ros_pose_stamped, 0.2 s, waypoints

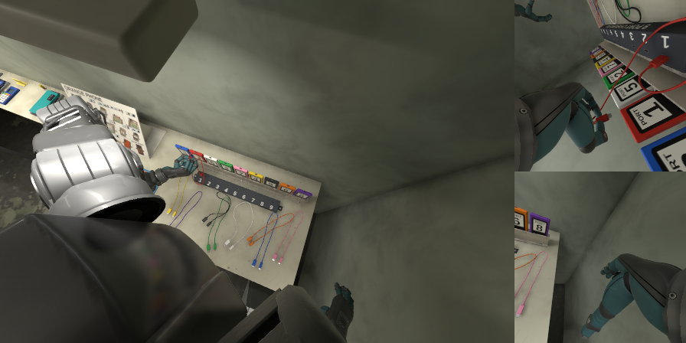R 250 -266 257, -1 0 -100, 100 0 -1, 96, tips 15 -12 123, 21 106 124, 4 106 125, -13 107 122. L 145 487 195, 86 51 -8, -51 86 -3, 1, tips 17 -35 106, 19 -57 108, 6 -44 63, -10 -43 56. Base. Camera 191 42 967, 19 25 -95, 80 -59 0
right_pose: {position: {x: 0.2505, y: -0.2662, z: 0.2572}, orientation: {x: -0.706, y: -0.708, z: 0.005, w: 0.003}}
right_gripper: {position: 0.0960}
right_thumb: {thumb_x: 0.0149, thumb_y: -0.0120, thumb_z: 0.1231}
right_index: {index_x: 0.0211, index_y: 0.1056, index_z: 0.1242}
right_middle: {middle_x: 0.0039, middle_y: 0.1063, middle_z: 0.1253}
right_ring: {ring_x: -0.0125, ring_y: 0.1067, ring_z: 0.1216}
left_pose: {position: {x: 0.1448, y: 0.4872, z: 0.1947}, orientation: {x: -0.204, y: 0.705, z: 0.170, w: 0.658}}
left_gripper: {position: 0.0010}
left_thumb: {thumb_x: 0.0169, thumb_y: -0.0347, thumb_z: 0.1058}
left_index: {index_x: 0.0193, index_y: -0.0571, index_z: 0.1083}
left_middle: {middle_x: 0.0065, middle_y: -0.0442, middle_z: 0.0632}
left_ring: {ring_x: -0.0104, ring_y: -0.0426, ring_z: 0.0563}
base: {forward: 0.0000, left: 0.0000, turn_left: 0.000}

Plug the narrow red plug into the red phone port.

right_pose: {position: {x: 0.2507, y: -0.2659, z: 0.2571}, orientation: {x: -0.706, y: -0.708, z: 0.005, w: 0.004}}
left_pose: {position: {x: 0.1696, y: 0.5123, z: 0.1920}, orientation: {x: -0.201, y: 0.698, z: 0.171, w: 0.666}}
left_gripper: {position: 0.0000}
left_thumb: {thumb_x: 0.0185, thumb_y: -0.0494, thumb_z: 0.0975}
left_index: {index_x: 0.0214, index_y: -0.0424, index_z: 0.0987}
left_middle: {middle_x: 0.0065, middle_y: -0.0443, middle_z: 0.0631}
left_ring: {ring_x: -0.0104, ring_y: -0.0422, ring_z: 0.0561}
